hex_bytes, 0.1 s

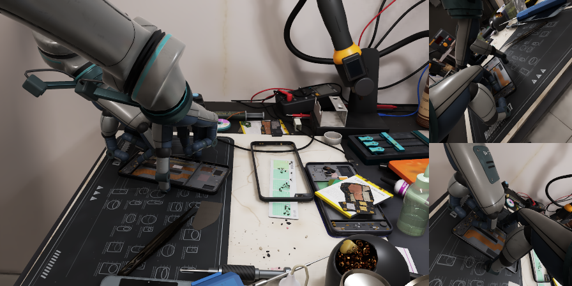R -56 305 502, -1 100 2, 33 -1 94, 89, tips 15 -5 122, 23 99 121, 6 100 123, -9 32 78, -19 33 70. L -130 320 529, 2 100 0, -94 2 34, 2, tips 17 -30 105, 18 -62 104, 7 -31 73, -8 -28 67, -16 -30 58. Camera 330, 0 47 88, 100 1 0

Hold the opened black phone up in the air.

8027FD7FB7FB83C80C08F8008008008008008008008008008008008008008008008027FE7D87B1800803FFF8008008008008008008008008008028017F27FA7F87ED
